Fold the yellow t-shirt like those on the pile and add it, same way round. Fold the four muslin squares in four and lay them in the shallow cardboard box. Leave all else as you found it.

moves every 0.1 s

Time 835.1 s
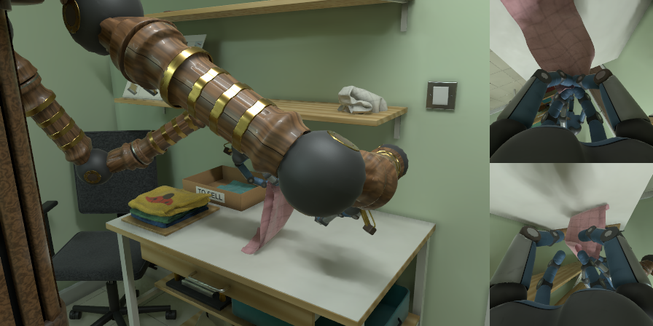C515 R549603516465560572418443509045t500467679i532500679m500532679r468500679e521536378 L519594542557582495504502600004t500513674i511504672m498489672r485501675e384580548

R500500511506496502500e500516516 L498499500492501494500
R499500511506496502500e500515516 L498500501492501495500m502521486
R499500510505496502500e501513515 L498500500493501496500
R499500508505497502500e501511514 L499500501494501496500
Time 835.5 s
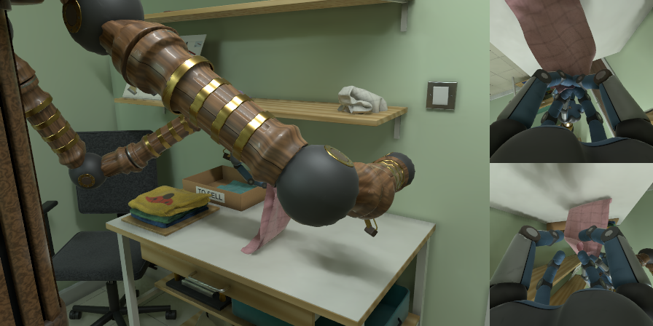C515 R549604521458553574420440498047t500467679i533500679m500533679r467500679e521542384 L519594541563577486507513599004t500513674i511504672m498489672r485501675e380582546

R499500506504498501500 L498500501495501497500
R500499504502499500500 L498499500497501498500
R499499502501499500500
L499499499499500499500
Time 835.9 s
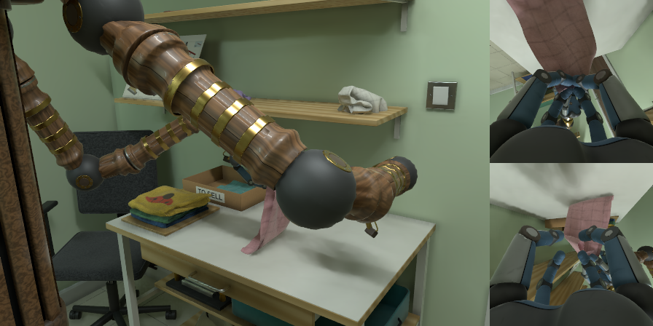C515 R549604523456550575421439495047t500467679i533500679m500533679r467500679e521544387 L519594541564574482508517598004t500513674i511504672m498489672r485501675e378583545

hold
L498499500
hold
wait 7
R495498499502500498500t500499500i501500500m500501500r499500500
